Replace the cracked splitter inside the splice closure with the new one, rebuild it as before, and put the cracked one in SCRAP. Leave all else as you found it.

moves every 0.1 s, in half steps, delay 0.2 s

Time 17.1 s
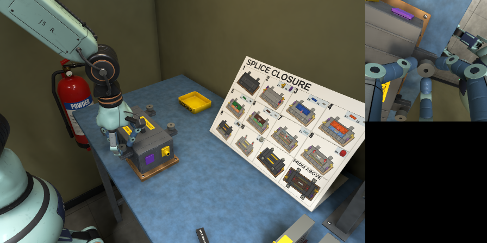C537 R452613374500600500412500452029t500478646i519512647m480511647e394488355

R500500500498492499500t500504500m501500499
R500500500500454500500t500502499i496498498m505497498
R500502500500412500500t500506497i491495495m511494495
R500500500500394500500t500510495i486491492m516492492
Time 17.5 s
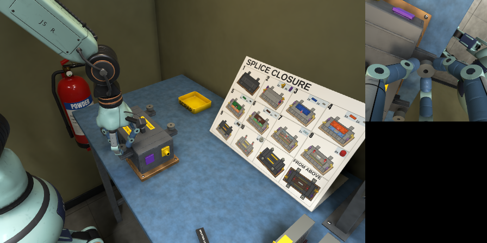C537 R452613374500600500416500446022t500481647i516510647m483509647e394488355

R500500500500390500500
R500500500502392501500
R500500500502392501500
R500500500501388498500i488492493
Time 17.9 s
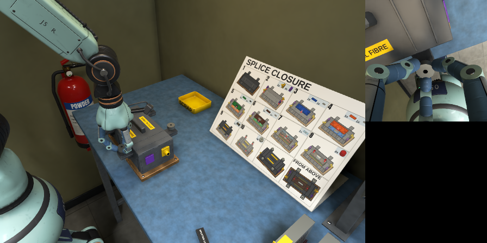C537 R452613374500600499480499402020t500482646i515509646m485508646e394488356

R500498500501390498500
R500500500500388500500
R500500500500390500500
R500498500500390500500
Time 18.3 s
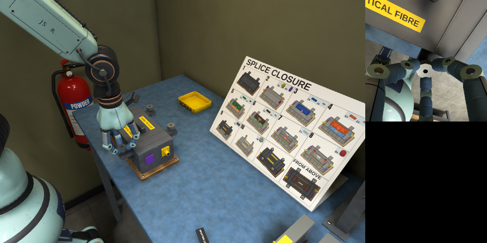C537 R452613374500600500559500420020t500482646i515509646m485508646e394488355

R498500499500390500500
R498500499500388500500t500510495m513492493
R500498500502390501500
R501498498500390500500
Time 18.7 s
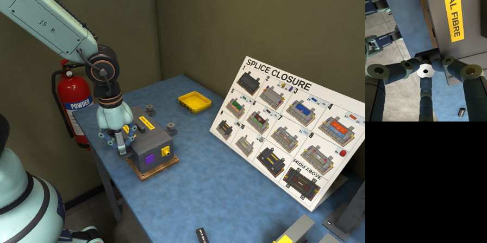C537 R452613374501600500600499490020t500482646i516509646m485509646e394488355

R501500498500390500500
R498500499500390500500
R501498498500388500500
R501498498500388500500
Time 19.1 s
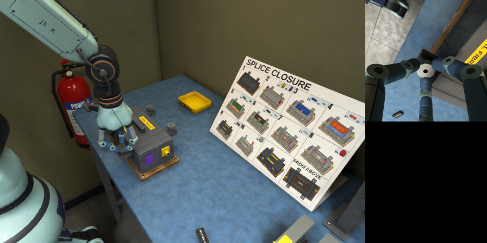C537 R452613374500600500574500567020t500482646i516509646m485508646e394488355

R501498498500390500500
R501498498500390500500
R501498498500390500500
R501498498500390500500
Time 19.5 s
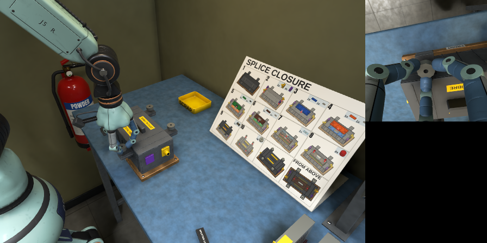C537 R452613374500600500498500600020t500482646i516509646m485509646e394488355

R501498498501388498500
R501498498501388498500
R503498499500388500500
R503498499500390500500
